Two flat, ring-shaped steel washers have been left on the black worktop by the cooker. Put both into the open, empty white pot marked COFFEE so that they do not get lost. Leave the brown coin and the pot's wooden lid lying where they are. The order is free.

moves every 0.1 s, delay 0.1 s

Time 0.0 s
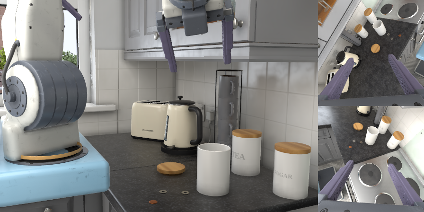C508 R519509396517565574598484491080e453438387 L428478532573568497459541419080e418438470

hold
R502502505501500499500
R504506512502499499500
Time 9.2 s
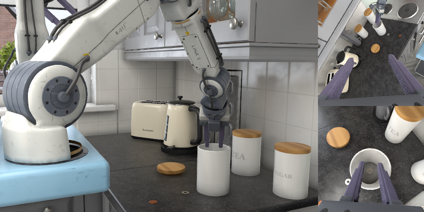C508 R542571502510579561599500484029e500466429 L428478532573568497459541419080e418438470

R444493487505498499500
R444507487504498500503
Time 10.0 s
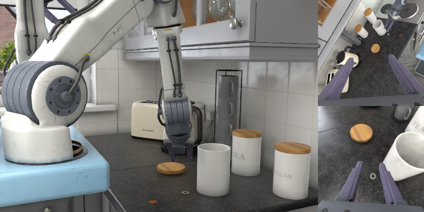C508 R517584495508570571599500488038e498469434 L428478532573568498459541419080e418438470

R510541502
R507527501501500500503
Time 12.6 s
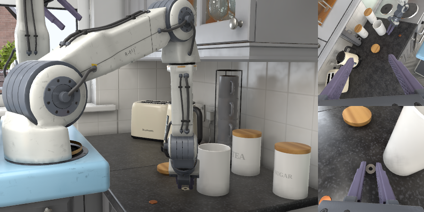C508 R520601494508568572599500489022e507484439 L428478532573568497459541419080e418438470

R499441493497502501500
R502439499496502501500
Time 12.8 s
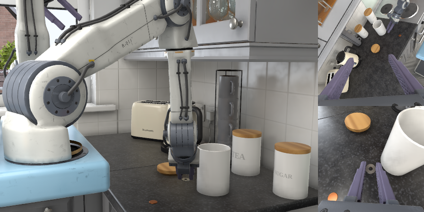C508 R520592492509569572599500488022e504476435 L428478532573568497459541419080e418438470

R508441504496502501500
R521450512496502501500
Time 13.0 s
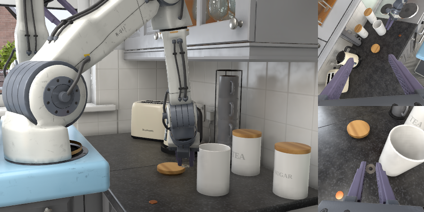C508 R520581492509571570599500487022e498466430 L428478532573568497459541419080e418438470

R535462518497502501500
R546479520497502500500
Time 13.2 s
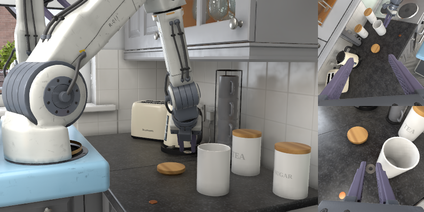C508 R523571493509572568599500486022e494459426 L428478532573568497459541419080e418438470

R548493518
R541502514
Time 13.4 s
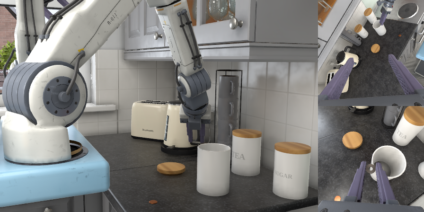C508 R530566497510574567599500485022e494459425 L428478532573568497459541419080e418438470

R531505509
R517503505
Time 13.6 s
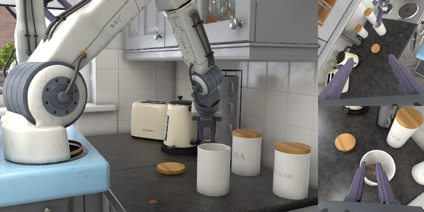C508 R538566500510574566599500485022e498462426 L428478532573568497459541419080e418438470

hold
R502500500
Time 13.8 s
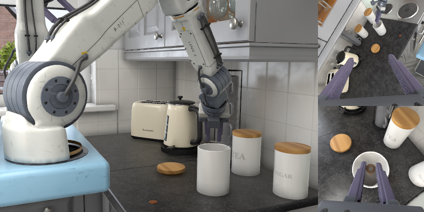C508 R543567502510574566599500485022e500465427 L428478532573568498459541419080e418438470

hold
hold
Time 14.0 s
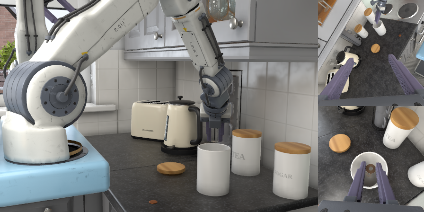C508 R543567502511574566599500485022e500465427 L428478532573568498459541419080e418438470

R499506501497500501500
R499513502493501502500
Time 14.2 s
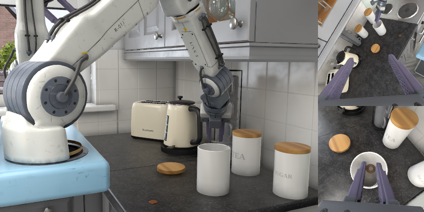C508 R543567502511574566599500485022e500465426 L428478532573568497459541419080e418438470

R499524503488500503500
R500532503484500503500
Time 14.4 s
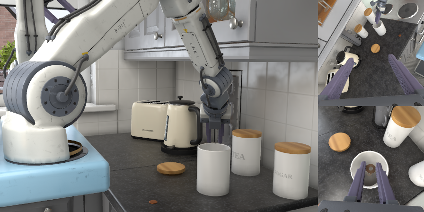C508 R543569502510576564599500484022e501466428 L428478532573568498459541419080e418438470

R500538503481500503500
R501540503480501503500
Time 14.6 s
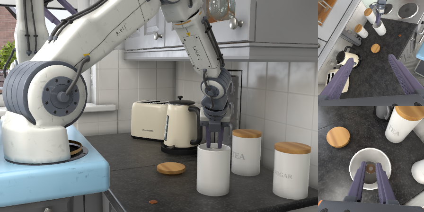C508 R542574502508582557599501485022e501469431 L428478532573568498459541419080e418438470

R501540503480501503500
R502539502480501503500
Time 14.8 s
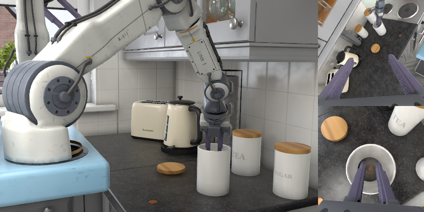C508 R542583503506590544599501485022e503477437 L428478532573568498459541419080e418438470

R501534501483500503500
R501526500487500502507
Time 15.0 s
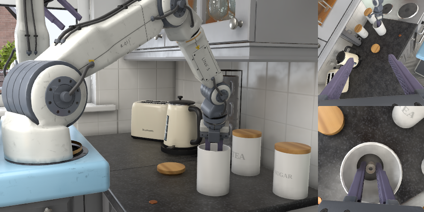C508 R542588504505593536599501484022e503480440 L428478532573568498459541419080e418438470

R501515499492500501500
hold
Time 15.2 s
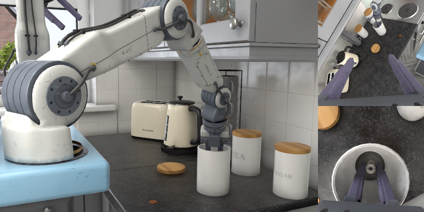C508 R543594504504596527599501484027e504486443 L428478532573568498459541419080e418438470

hold
R500501500
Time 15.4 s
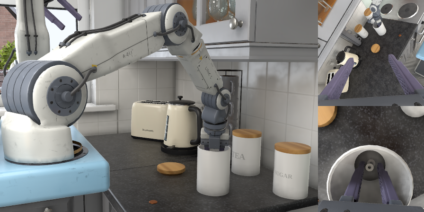C508 R543595504504597524599500484029e504488444 L428478532573568498459541419080e418438470

hold
hold
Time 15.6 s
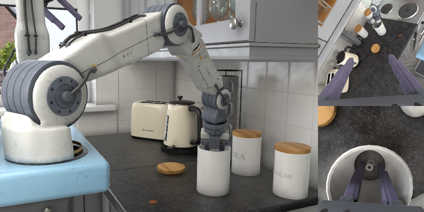C508 R543595504504597524599500484029e504488444 L428478532573568498459541419080e418438470

hold
R500493499503500499500
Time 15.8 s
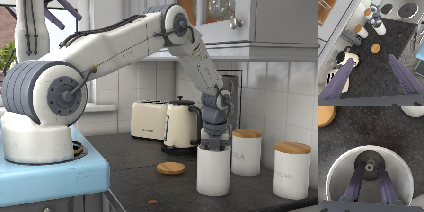C508 R543595504504597524599500484029e504488444 L428478532573568497459541419080e418438470

R499485499507500498500
R499473499513500498500
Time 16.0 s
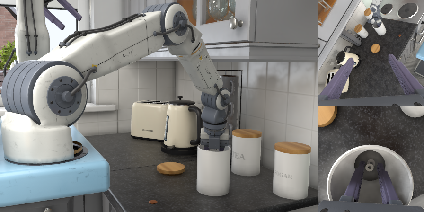C508 R543594504504597525599500484029e504488444 L428478532573568497459541419080e418438470

R499465498517500497500
R500460497520500497500
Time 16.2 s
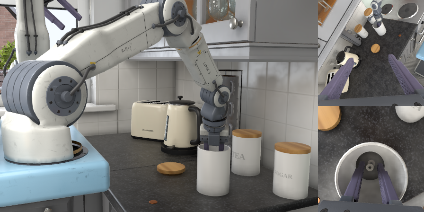C508 R543590504505594533599500484029e503483441 L428478532573568497459541419080e418438470

R499458496520500496500
R500458496520500496500
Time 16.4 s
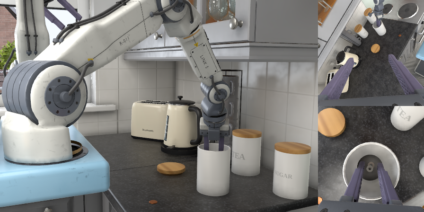C508 R542582503507589545599501484029e502476437 L428478532573568497459541419080e418438470

R500458496520500496500
R499460487518500496500
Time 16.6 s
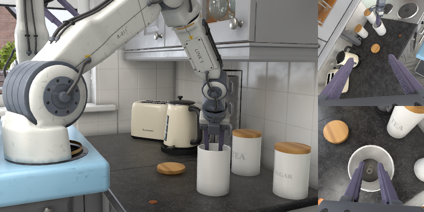C508 R542575502509583555599500484029e501470432 L428478532573568497459541419080e418438470

R496465471513500497500
R493473455507500498500
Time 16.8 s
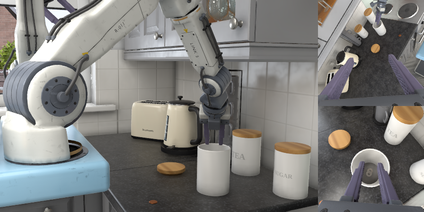C508 R542568500510576564599500484029e500465428 L428478532573568497459541419080e418438470

R490483446
R490491449501500500540
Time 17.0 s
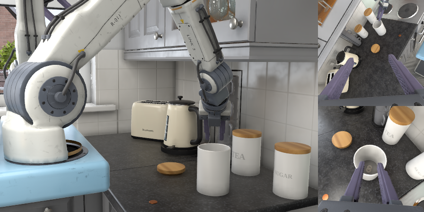C508 R541563491511574567599500484029e499460422 L428478532573568497459541419080e418438470

R491496459501499500540
R494499473501499500540
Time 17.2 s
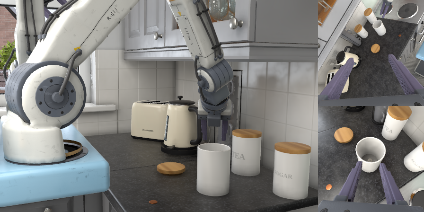C508 R539562482511573567599500484056e497456416 L428478532573568497459541419080e418438470

R497500486
hold
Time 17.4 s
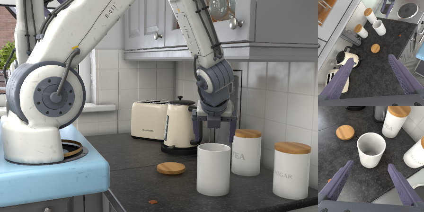C508 R539562478511573568599500484080e497455413 L428478532573568497459541419080e418438470

hold
hold
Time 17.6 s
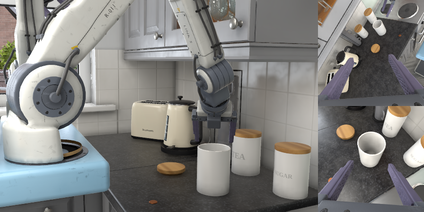C508 R538562477511573568599500485080e497454412 L428478532573568497459541419080e418438470

hold
hold
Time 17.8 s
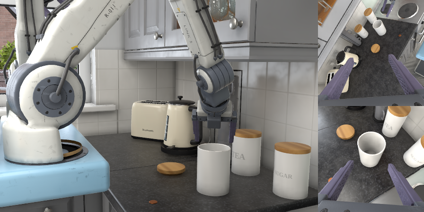C508 R538562477511573568599500485080e497454412 L428478532573568497459541419080e418438470

hold
hold
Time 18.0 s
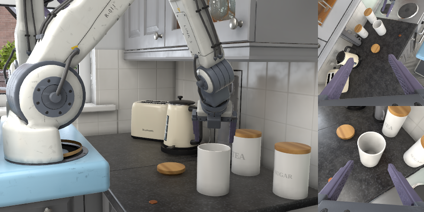C508 R538562477511573568599500485080e497454412 L428478532573568497459541419080e418438470

hold
hold
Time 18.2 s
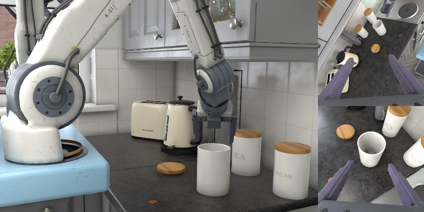C508 R538562477511573568599500485080e497454412 L428478532573568497459541419080e418438470

done
